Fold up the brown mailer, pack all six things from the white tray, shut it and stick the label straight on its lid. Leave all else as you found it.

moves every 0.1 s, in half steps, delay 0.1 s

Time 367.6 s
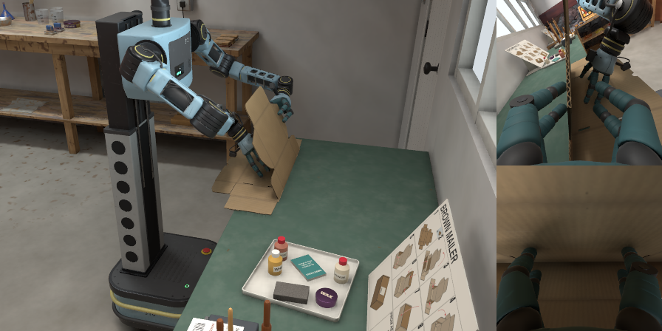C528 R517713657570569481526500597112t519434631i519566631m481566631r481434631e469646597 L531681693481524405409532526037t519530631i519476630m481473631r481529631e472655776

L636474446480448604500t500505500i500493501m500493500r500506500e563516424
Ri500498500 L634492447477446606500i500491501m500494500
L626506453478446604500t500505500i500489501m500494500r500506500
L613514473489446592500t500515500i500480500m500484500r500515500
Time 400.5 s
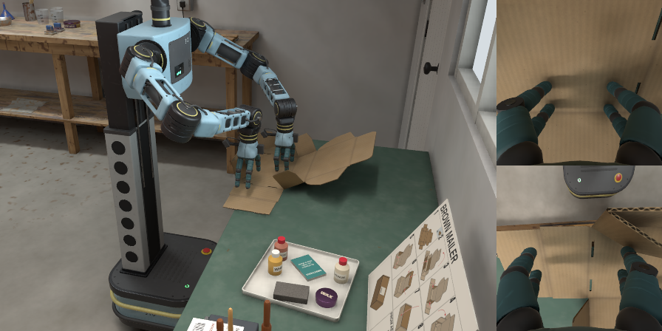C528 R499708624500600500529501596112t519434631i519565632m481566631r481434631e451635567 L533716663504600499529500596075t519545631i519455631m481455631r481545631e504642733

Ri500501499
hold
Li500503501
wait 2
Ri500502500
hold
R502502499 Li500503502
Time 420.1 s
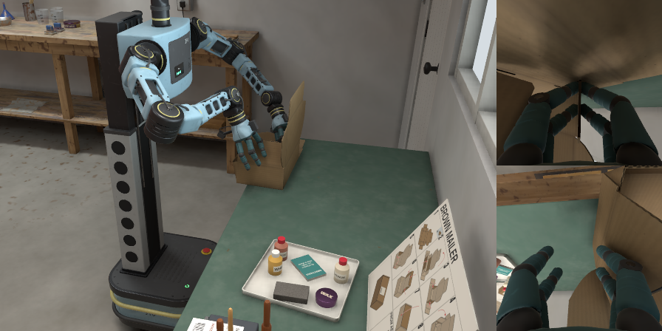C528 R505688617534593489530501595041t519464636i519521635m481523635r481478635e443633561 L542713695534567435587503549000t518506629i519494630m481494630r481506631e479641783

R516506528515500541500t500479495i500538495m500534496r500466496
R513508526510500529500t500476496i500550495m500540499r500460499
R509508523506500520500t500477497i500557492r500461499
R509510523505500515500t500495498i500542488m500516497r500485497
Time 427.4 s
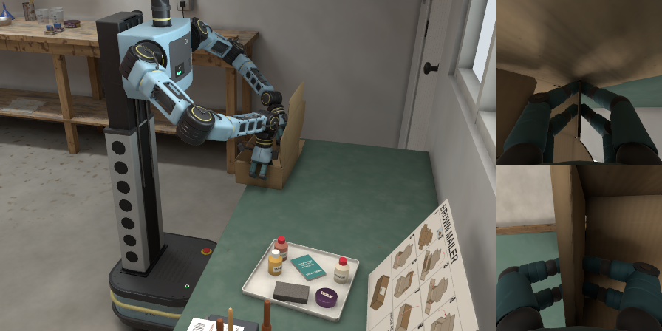C528 R509715625491599489530513595003t519489605i519509604m481509605r481490606e460643580 L541713694534567434588503548000t518506629i519494630m481493630r481505631e479641783

hold
R496506493504500499500t500505495i500490492m500489491r500512489
R497510495511500496500t500504497i500492494m500491493r500510491
R498514500515500495500t500503497i500493495m500492494r500509492
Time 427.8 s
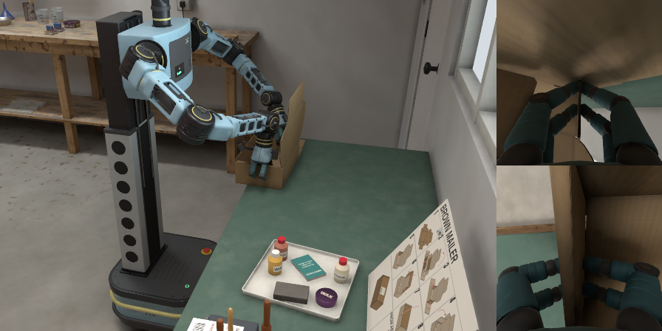C528 R509715626492599491530511595003t519489605i519509604m481509604r481490606e459643579 L541713694534567434588503548000t518506629i519494630m481493630r481506631e479641783

R500518502515500495500t500503498i500494496m500493496r500508493
R500524502513500497500t500502498i500494497m500494496r500508494
R500528502i500495498m500494497r500507495
R498532500m500495498r500507496
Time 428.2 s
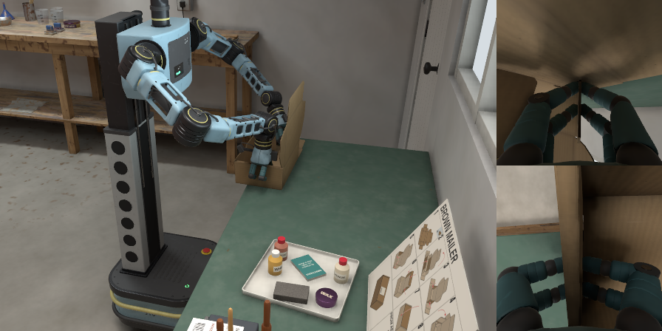C528 R509716626495600498530504595004t519488606i519508603m481508603r481489604e457644578 L541713694534567434588502548000t518507629i519495630m481494630r481506631e479641782

R498536500i500496499r500507497
R498538500i500497500
R498540500m500496500r500507499
hold
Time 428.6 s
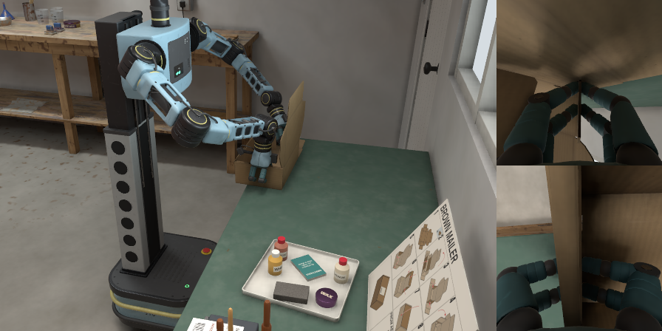C528 R509718626495600499530503595004t519488606i519508602m481508602r481488603e457645578 L541713694534567434588502548000t518507629i519495630m481494630r481506631e479641783

Rm500497500
hold
hold
R496518499
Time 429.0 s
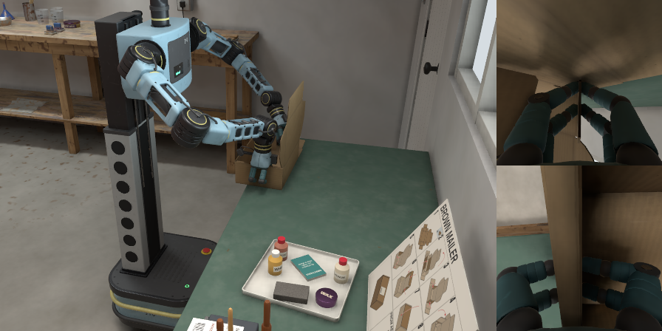C528 R509719626496600499530503595004t519488606i519508602m481508602r481488604e457645578 L541713694535567434587502548000t518507629i519495630m481494630r481506631e479641783

R496512499
R498508500
R498502500
hold
Rm500496499r500507497
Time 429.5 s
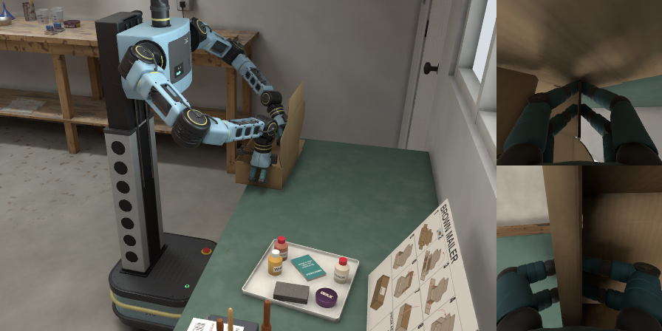C528 R509718626495600499530503595004t519488606i519509603m481509603r481489605e457645578 L541713694534567434588502548000t518507629i519494630m481493630r481506631e479641783

R498504501
hold
Ri500496498
hold
Rt500502498r500507496
R500506500500496502500 L494514509500496500500
R502506500500492502500 L487514511500494500500
R504504499500490502500 L482514514502492500500
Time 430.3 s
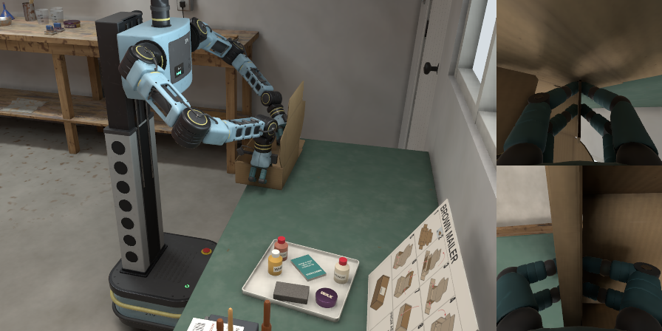C528 R509718626495600498530503595005t519488606i519509604m481509603r481489605e457644578 L541713694535567434587502549000t518507629i519495630m481493630r481506631e479641783

R504504499500490502500 L478512515502490500500
R502506499500492500500t500502499
hold
hold
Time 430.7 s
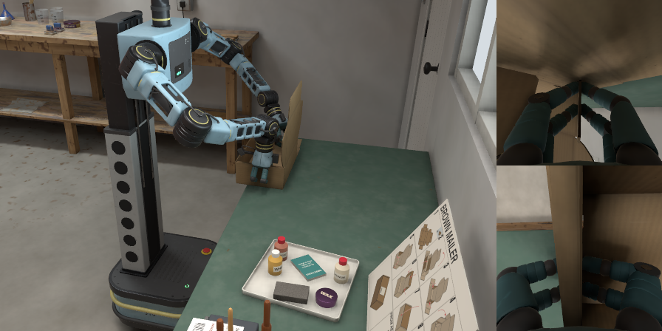C528 R510718626495600498525503597005t519488606i519509604m481509603r481489605e458644578 L539713696538567436585503553000t518507629i519495630m481493630r481506631e476641785

hold
Rm500495498
hold
R499504498i500496498m500497498r500505497 Lt500480488i500532477m500530479r500468477
R497502495500500502500t500501500i500499500m500499500r500502499 L495510505t500493496i500512494m500511494r500488494
R495500495497500503500t500499500i500501500m500501500r500499500 L495508505t500501500i500499500m500499500r500501500
R494496492t500497500i500503500m500503500r500497500 L495506505t500503500i500497500m500497500r500503500
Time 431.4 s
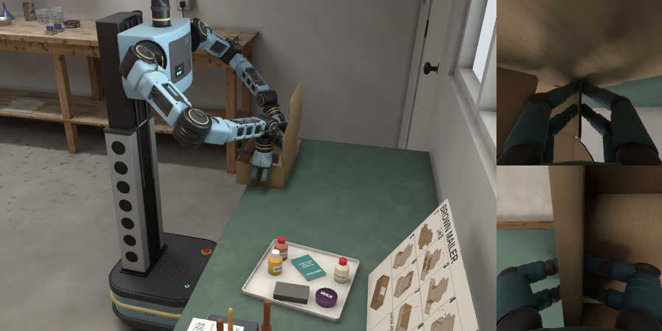C528 R510718626494600498525504597006t519488606i519510604m481510604r481488605e458644578 L539713696538567436585502553000t518508630i519494630m481492630r481507631e476641785

R492494492495502503500t500496500i500504500m500504500r500496500 L495504503t500504500i500495500m500495500r500505500
R490492491 L495502503t500512500i500485500m500488500r500514499
R489484493496502501500t500495501i500506501m500506501r500495501 L495496505t501515501i500482501m500488501r500513500
R493454496t500486508i500518510m500518510r500485509 L489476522500502500500t501515501i500481501m500491501r500509500
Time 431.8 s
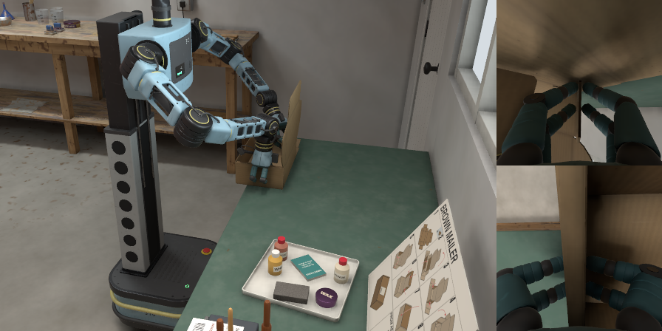C528 R509717625493600495525506596015t519483607i519515605m481515605r481484606e458644578 L538713697538567437585502553018t518518630i519484630m481483631r481517631e476640785

R496420499500502498500t500477519i500535525m500537526r500473524 L480454541500506500500t501514501i500487500m500494500r500506500
R497394503503502495500t500466523i500537525m500540525r500466524 L470438557500508500500t500517500i500485500m500484500r500516500
R498386508506500491500t500467516i500531517m500532517r500469517 L464438566t500523500i500478500m500474500r500527500
R502404519508500492500i500518505m500519504 L463454561500496498500t500530500i500469500m500464500r500536500
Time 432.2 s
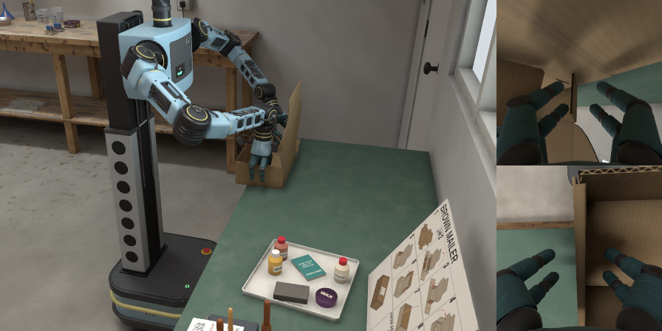C528 R509703625496600496526505596085t519449630i519551630m481553631r481452630e457639574 L535705704536567436586502551057t519538631i519466631m481469631r481532631e473630792

R504428528510500492500i500511501r500487501 L463472553499482498500t500526501i500468501m500465500r500534500
R508450535510500494500t500497500m500504500r500493500 L463486543497472497500i500477500m500476499
R509460539511500496500i500503500e516488510 L462490538497468495500t500509500
R511472548511498496500 L460492538497466495500
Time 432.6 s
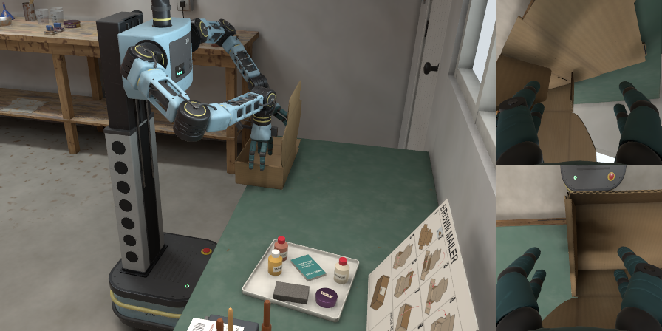C528 R510693630500600501526499596106t519439631i519561631m481562631r481440631e458637574 L530702713545567440580501561112t519564632i519435632m481436631r481564632e467622796

R513484557511500498500r500499500 L460494540496464493500
R515494561511500498500 L460494538494462492500
R518498572513500499500 L456494541492458490500
R523500587515500497500e519510531 L447492549491448488500e510460500
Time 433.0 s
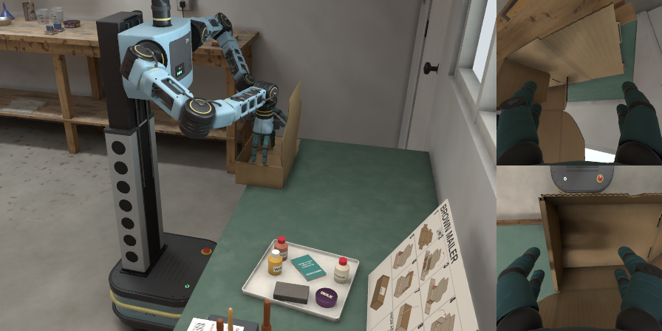C528 R513691640500600507526493596107t519439631i519561631m481562631r481439631e462637578 L524701720558565450565499576112t519567631i519434631m481434631r481566631e465615798

R525500602517500496500e537514562 L439492560491440486500e506476499
R527498613519498496500e539514571 L434496563491434486500
R530498618519498496500 L435510559490438481500
R530498620519498496500 L436538545489454475500
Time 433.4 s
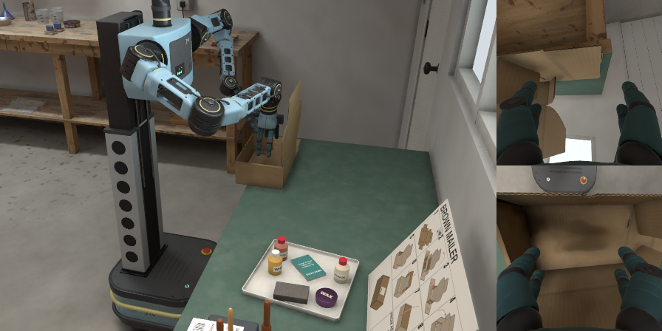C528 R518691657501599516526484595106t519439631i519561631m481562631r481439631e468639589 L515701730576558469538500593112t519567631i519434631m481434631r481566631e465613798

R530498620519500496500 L438562527487472466500
R530498620521500497500 L440582509489486460500
R530498618521500497500 L441590497489494458500
R530498618522500495500 L441596488489500458500
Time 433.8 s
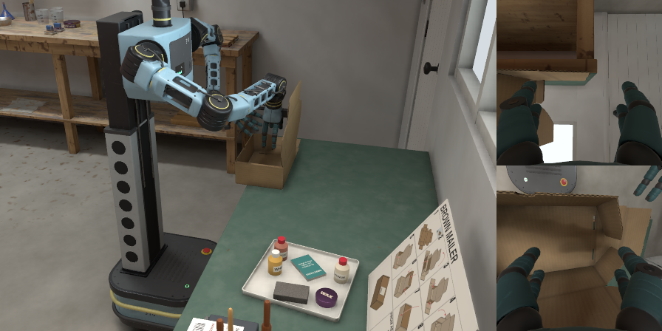C528 R523691676502596527525474593106t519439631i519561631m481562631r481439631e473640602 L507712734589539477525500597112t519567631i519434631m481434631r481566631e451633797

R525498602517500496500 L448582486492502465500
R517498568 L464556486
R506498534507500497500
R502498511 L491510494
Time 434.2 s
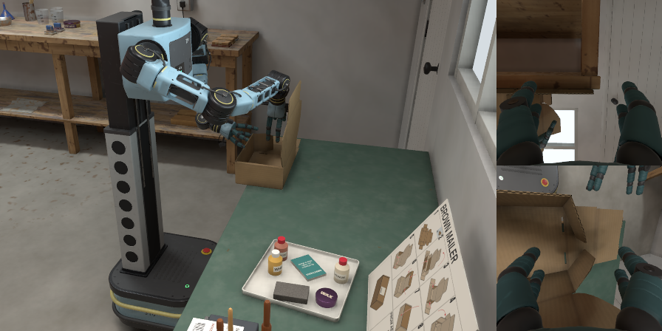C528 R526690689503594533525467591106t519439631i519561631m481562631r481439631e475640613 L501722732594524475526500597112t519567631i519434631m481434631r481566631e441647791

hold
hold
hold
hold
hold
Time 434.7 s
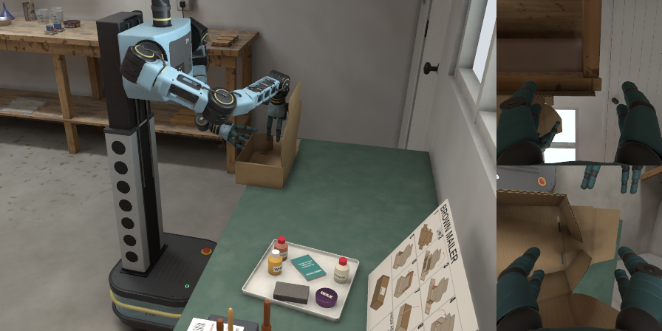C528 R526690690503594534525466591106t519439631i519561631m481562631r481439631e475641613 L501722732594525475526500597112t519567631i519434631m481434631r481566631e441648790

R497500495
R495498495 L500498498
hold
R497498497
hold
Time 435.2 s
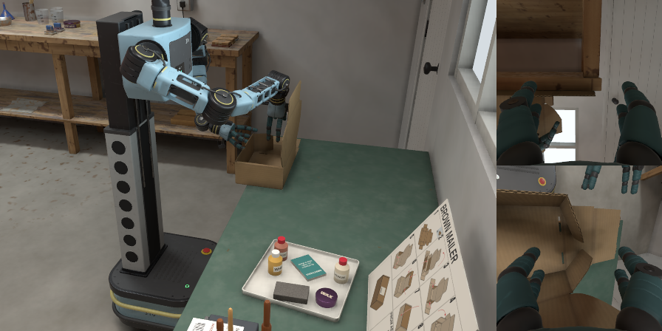C528 R526690689503594534525466591106t519439631i519561631m481562631r481439631e475641612 L501722732594525475526500597112t519567631i519434631m481434631r481566631e441647790

hold
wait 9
R498528500t500499500i500501500r500499500 L507512496
R498556500 L518524492
R498580500 L529532488
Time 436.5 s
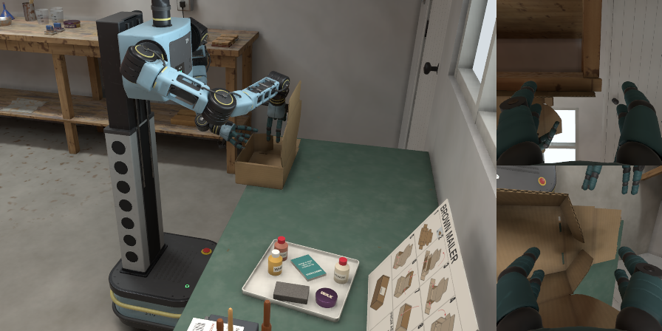C528 R526694690503594534525466591108t519438631i519562631m481562631r481438631e474642613 L502724731594524475526500597112t519567631i519434631m481434631r481566631e441649790

R499586498500500498500 L538532488
R499580498 L542524487
R497566497e491516512 L546514486
R496554499 L549506485
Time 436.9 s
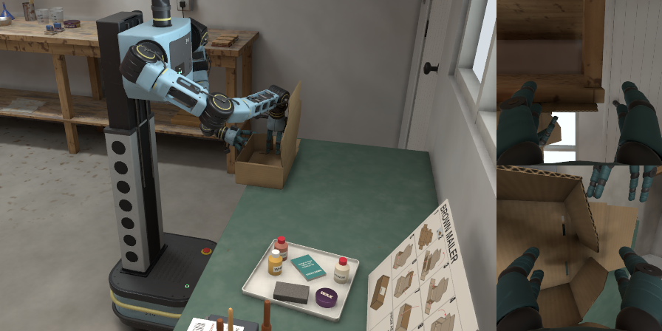C528 R526707689503594534524466591109t519438631i519562631m481562631r481437631e472646615 L509728729594524475526500597112t519567631i519434631m481434631r481566631e442653786

R496544499t500502500i500499500m500499500r500501500 L548500487
R497530497502500499500t500505501i500492502m500492502r500508502 L535500490
R496518493t500511502i500482503m500483503r500517503 L520498494500500500500
R496516491506500499500t500516503i500473503m500474503r500528504
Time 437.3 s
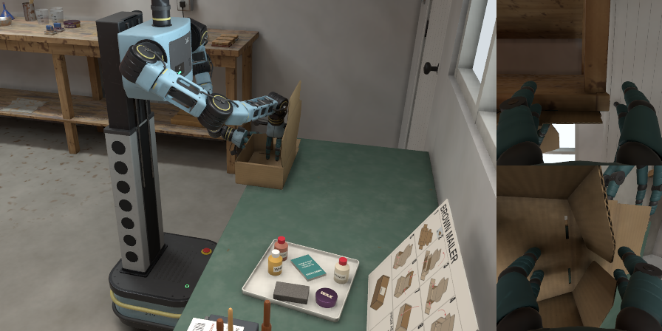C528 R526711689504594534524466591098t519442632i519556632m481556633r481440631e471647616 L515728728594524475526500597112t519567631i519434631m481434631r481566631e444655785

R496516491508500500500t500514502
R495516495512500501500t500513500i500480499m500480499r500529502
R497518497t500506499i500491499m500491499r500523501
R496518499515498499500t500505499i500493499m500492499r500524501
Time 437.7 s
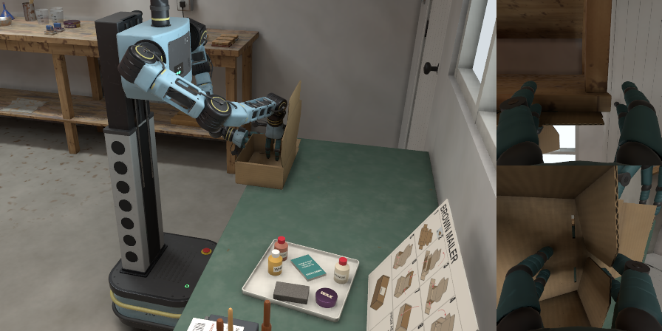C528 R525712687505594534524466591057t519459633i519532634m481533634r481458633e471648614 L515728727594524475526500597112t519567631i519434631m481434631r481566631e444655785

R495516497515500499500t500491498i500518498m500517498r500491498 L500500500
R493514494513500499500t500490498i500518498m500518498r500483498
R493514494511500498500i500515498m500515498r500484498
R492516490511500498500t500491498m500506498r500484497
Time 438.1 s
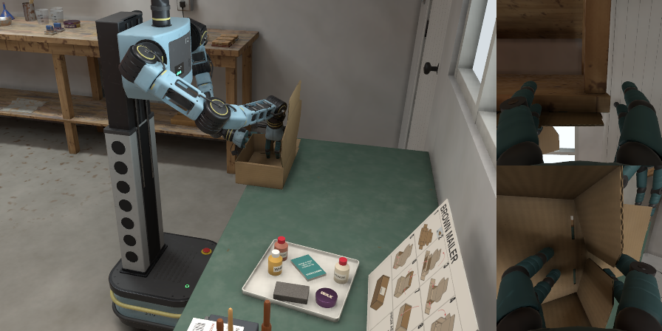C528 R525712688506592539523461589073t518457632i519546632m481546632r481462632e470649612 L515728728594524475526500597112t519567631i519434631m481434631r481566631e444655785

R491518486t500496499i500499499m500499499r500490498
R491520486510500500500t501502500i500494500m500495500r500500499
R491520486508500500500t501508500i500486500m500487500r500509500
R493518488508502500500t501512499i500477498m500477498r500517498
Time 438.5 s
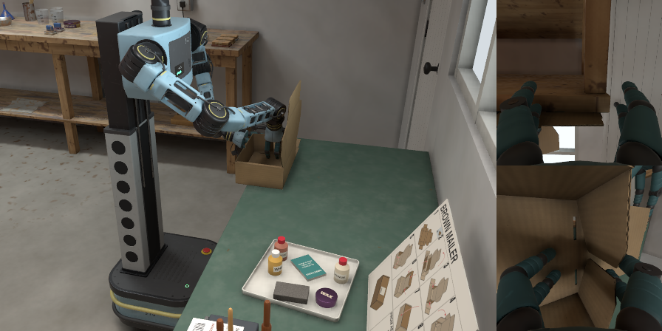C528 R525713686506591542523458588062t518464630i519543631m481543632r481468630e468650609 L515728728594524475526500597112t519567631i519434631m481434631r481566631e444655785

R492516492509502498500t501512499i500475497m500475497r500518497
R493514496511502498500t501508499i500480497m500480497r500514496
R495510497509500498500t500504494r500508492 L498496500
R495506495i500495499 L498478500
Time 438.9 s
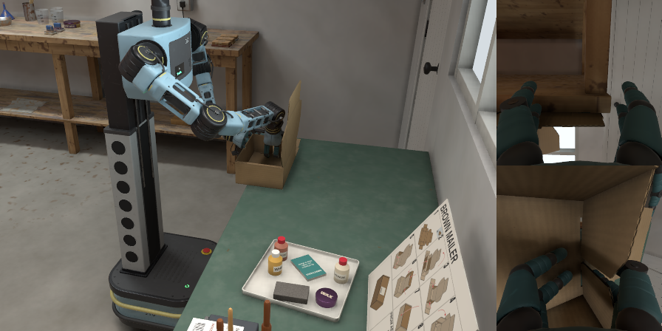C528 R524714685507589545523455586026t519477627i519519629m481520629r481484626e467652607 L515728728594524475526500597112t519567631i519434631m481434631r481566631e444655785

R497504495504500499500t500499495r500500495 L498458500
R497500495t500499496i500498499r500498496 L497442495
Rt500485498i500523493m500522493r500476500 L496434489
Rt500483503i500523495m500523495r500475504 L495442485
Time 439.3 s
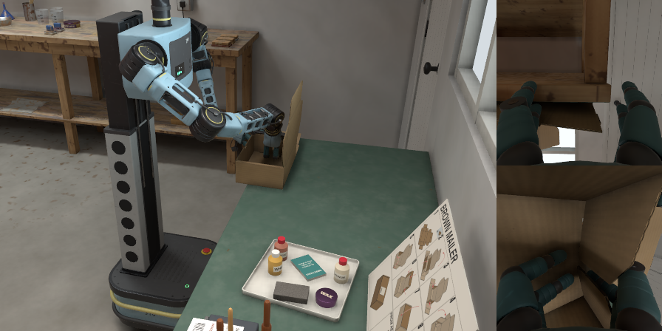C528 R524715685507588547523453585029t518475621i519521628m481521628r481481621e466653606 L515721727594525475526499597112t519567631i519434631m481434631r481566631e445651788

Rt500484503i500526493m500525493r500478504
Rt500487503i500511498m500512498r500486503 L498480491
R499502498t500488502i500503500m500503500r500487502 L500504500500500500500
Rt500487502i500498502r500486502 Lm500499500
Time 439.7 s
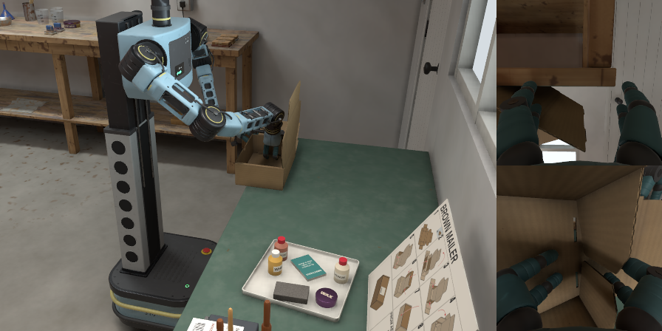C528 R524714685507588546523453585062t518464624i519543623m481543623r481467623e466652606 L515717726594524475526499597112t519567631i519434631m481435631r481566631e445649790

Rt500488502r500485502
Rt500488501m500498501r500486501
Rm500499501r500486501
Rt501490500 Lm500499500
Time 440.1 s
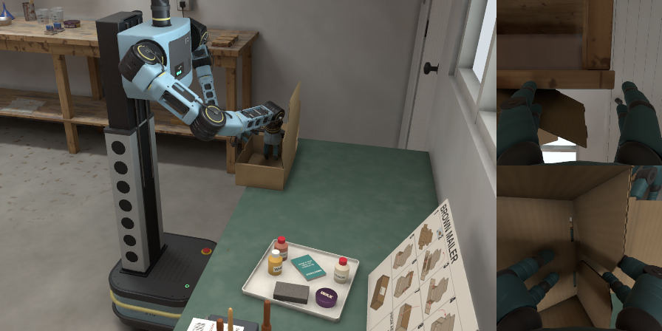C528 R524713685507589546523454586065t518459625i519541625m481541625r481461624e467652606 L515718726594525475526499597112t519567631i519434631m481434631r481566631e445649789

Rr500487501 L497494495
R497514495 L497476487498500500500
R496516493r500487501 L493458476
L492448465
L491450461
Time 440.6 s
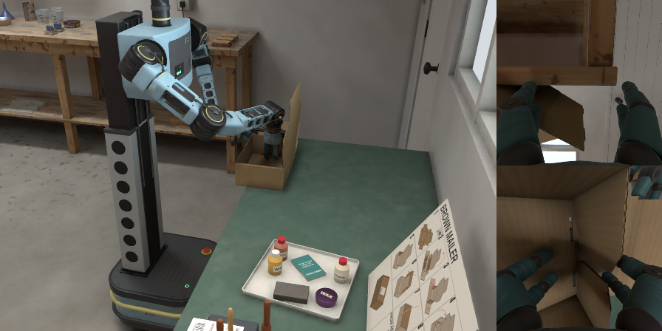C528 R524713685507589546522454586066t519459625i519541625m481541625r481461624e467652606 L514714724594525475526500597112t519567631i519434631m481434632r481566631e445648790

Rr500486501 L493466470m500498499
Rt500492501
Rt500493500
R497518497r500485500 L502498499m500492497
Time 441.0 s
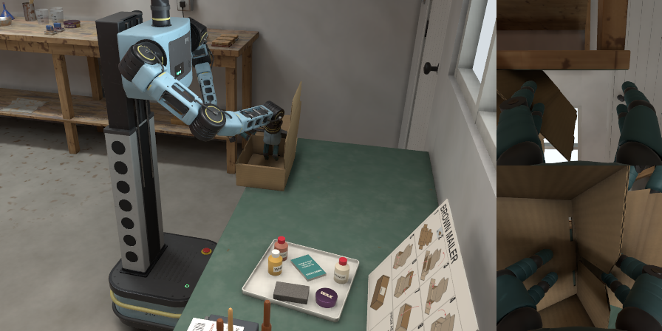C528 R524713685508588546522453586066t519458625i519540625m481539624r481461625e466652606 L513709721594525475526499597112t519567631i519434631m481439633r481566631e445647790

L506512512m500491496
Rt500494500m500502501 L509526525m500490496
Ri500501500 L509540531m500491496
Rm500501500r500484500 L509542531
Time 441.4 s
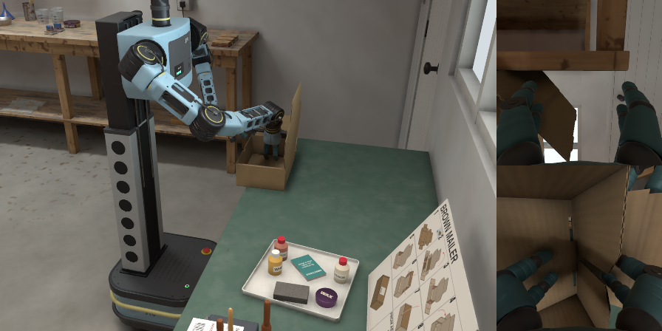C528 R524713685508589546522454586066t519458625i519540625m481541625r481461625e467652606 L514711723594524475526500597112t519567631i519434631m481434631r481566631e445647790

Rt500495501 L505530522m500495497
Rm500499500
Lm500499499
Rr500483500
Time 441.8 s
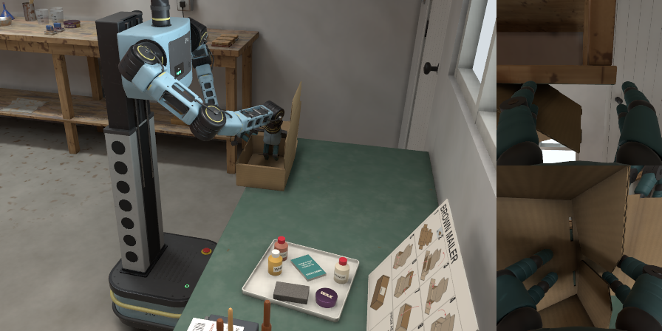C528 R524713685508589545522454586066t519458625i519541625m481541625r481461624e467652606 L515716726594524475526500597112t519567631i519434631m481429629r481566631e445648790

Rt500495501 Lm500501501
L500500498m500502502
Rt500496501r500482500 Lm500503502
Lm500503502
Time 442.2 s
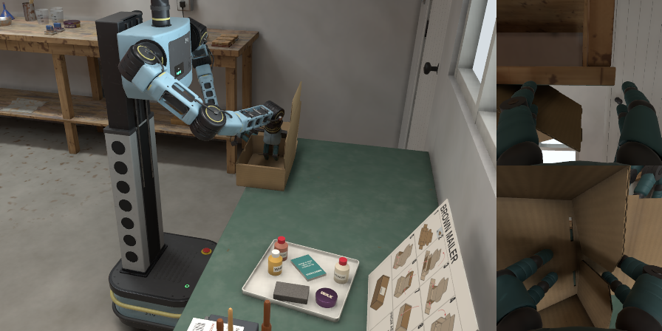C528 R524713685507589545522455586066t519458625i519541625m481540625r481461624e467652606 L515716726594524475526500597112t519567631i519434631m481430630r481566631e445648790

L503500497m500503501
Rr500481500 Lm500503501
hold
Rt500497501
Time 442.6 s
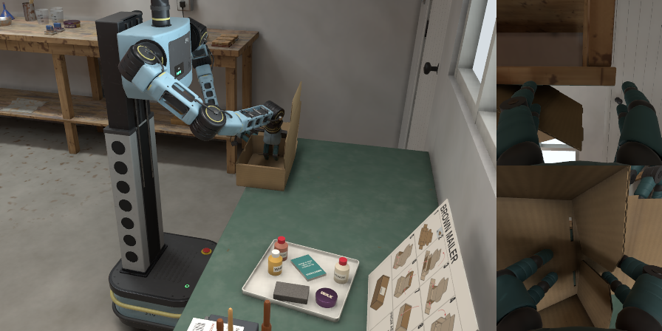C528 R524713685507589545522455586066t519459625i519541625m481540625r481461624e467652606 L515716726594524475526500597112t519567631i519434631m481434631r481566631e445648790

Rr500480500
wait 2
R498478500t499497501
R498442501t499494505i500504506m500505506r500473503
R499416487495502503500t499493507r500474503
R495408468485502505500t500498505r500494505 Lm500499500
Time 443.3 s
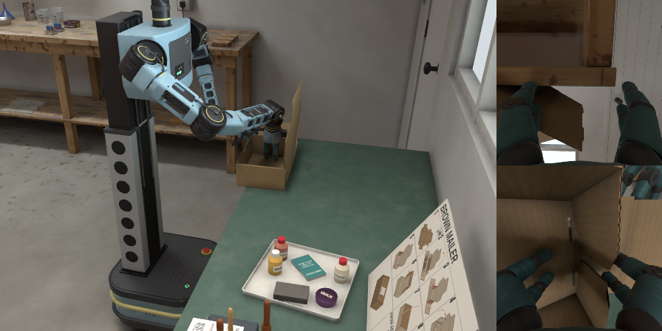C528 R524709685507589545523454586073t518454628i519543627m481543628r481443627e467650604 L515717726594524475526500597112t519567631i519434631m481435631r481566631e445648790

R490428436468502505500t501502502r500513504
R490454409455502506500r500518503
R488476392447500508500i500500501 Lm500500499
R488488382444500510500r500508500
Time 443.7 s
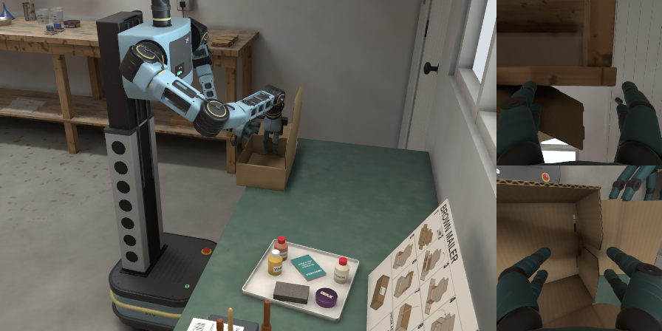C528 R523698675505595530524470592074t519454631i519545630m481545631r481450631e470644600 L515716726594524475526500597112t519567631i519434631m481434631r481566631e445648790

R487502382449502509500e510464474
R484518385457502508500
R479544395 Lm500499500
R478564409485500505500
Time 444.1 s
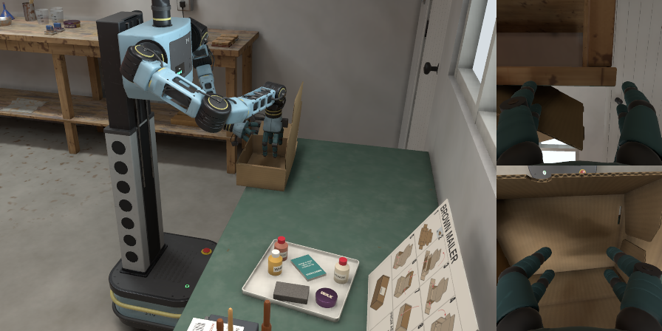C528 R521700657501600505526495596074t519455631i519545631m481545631r481455631e471640594 L515716726594524475526500597112t519567631i519434631m481434631r481566631e445648790

R484578437
R490580465
R493574486498500500500
R497560495
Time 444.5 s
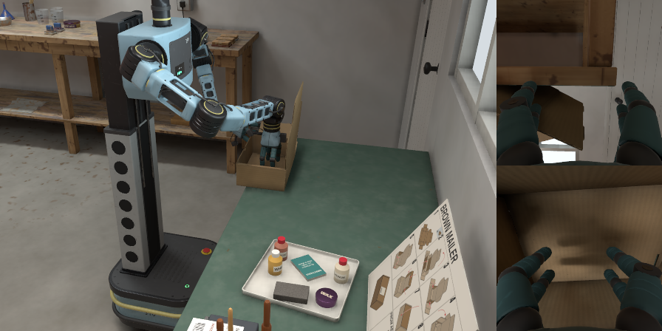C528 R519711647499600501526500597074t519455631i519545631m481545631r481455631e467644592 L515716726594524475526500597112t519567631i519434631m481434631r481566631e445648790

R497540497
hold
hold
L500500498
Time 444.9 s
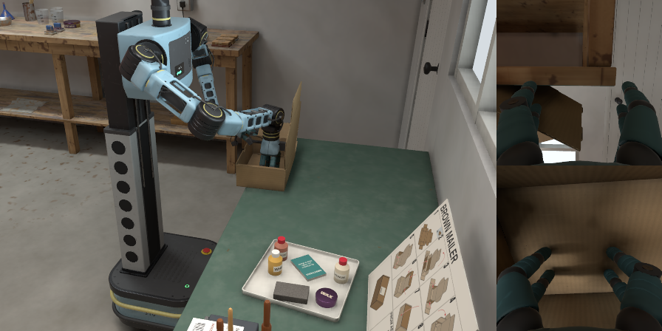C528 R519716647500600500526500597074t519454631i519545631m481545631r481454631e467645593 L515716726594524475526500597112t519567631i519434631m481434631r481566631e445648790

hold
hold
Rt500501500 L490484479500498500500
Ri500501500 L483470459500494500500
L477458441
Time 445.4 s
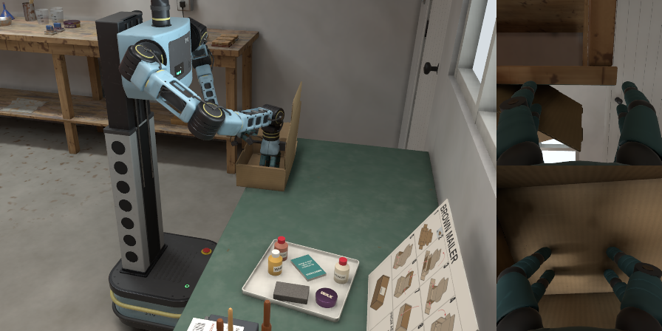C528 R519716647500600500526500597074t519454631i519545631m481545631r481454631e467645593 L514715724594524476525500597112t519567631i519434631m481435631r481566631e444649789

Rr500501501 L475452432500494500500
L479452431
Rt499501501 L485452431501498504500m500496499
Rm500500501r500501501 L499444444502500511500m500494498
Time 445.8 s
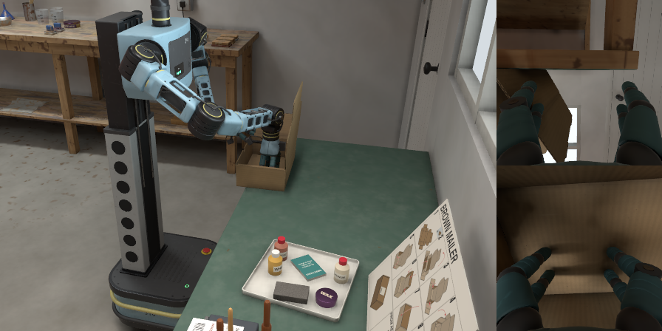C528 R519716647500600500526500597074t519454631i519545631m481545631r481455631e467645593 L511708714594525479522500598112t519567631i519434631m481437632r481566631e441652787

Rt499502501i500501501 L514432458504500517500
L523424471505500522500m500495498
L529420474505500524500m500495498
L529422474504500517500m500495498
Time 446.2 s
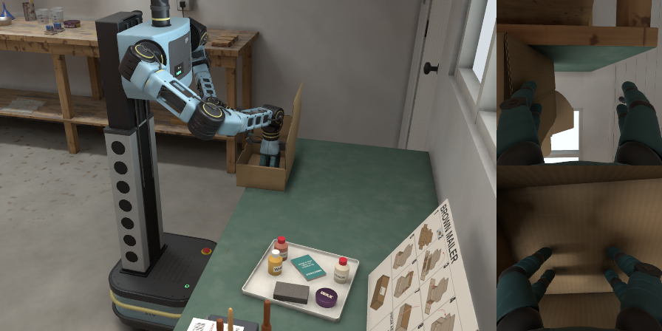C528 R519716647500600500526500597074t518455631i519545631m481546631r481455631e467645593 L513697709591535480521500598112t519567631i519434631m481434631r481566631e443651788

Rm500499500 L531428472507494514500e529514488
Rr500501500 L538444470516482520500
Rt500501500i500499500m500498500r500502500 L543460467523474534500
Rt500506500i500491500m500491500r500509500 L544478463520488564500i500498499m500498499
